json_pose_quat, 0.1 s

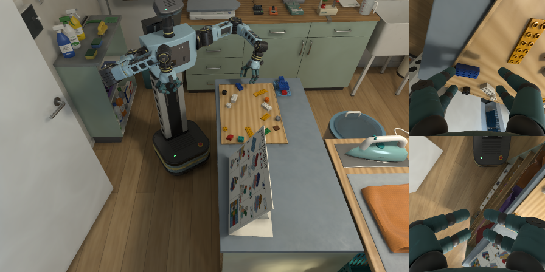R 414 -178 1146, 0 0 -100, 0 100 0, 19, tips 19 -18 109, 19 17 109, -19 17 109, -19 -17 109. L 325 406 943, 4 -39 -92, 100 10 0, 72, tips 18 44 131, 19 -44 131, -19 -44 131, -19 44 131. Base. Camera 1472 -560 2037, -58 32 -75, 50 86 -3
{"right": {"position": [0.414, -0.178, 1.146], "rotation": [0.002, 0.000, -1.000, 0.000], "gripper": 0.019, "thumb": [0.019, -0.018, 0.109], "index": [0.019, 0.017, 0.109], "middle": [-0.019, 0.017, 0.109], "ring": [-0.019, -0.017, 0.109]}, "left": {"position": [0.325, 0.406, 0.943], "rotation": [0.147, 0.659, 0.726, -0.133], "gripper": 0.072, "thumb": [0.018, 0.044, 0.131], "index": [0.019, -0.044, 0.131], "middle": [-0.019, -0.044, 0.131], "ring": [-0.019, 0.044, 0.131]}, "base": [0.000, 0.000, 0.000]}

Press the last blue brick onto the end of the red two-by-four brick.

{"right": {"position": [0.414, -0.178, 1.145], "rotation": [0.001, 0.000, -1.000, -0.001], "ring": [-0.019, -0.018, 0.109]}, "left": {"position": [0.302, 0.353, 0.932], "rotation": [0.167, 0.727, 0.638, -0.190]}}
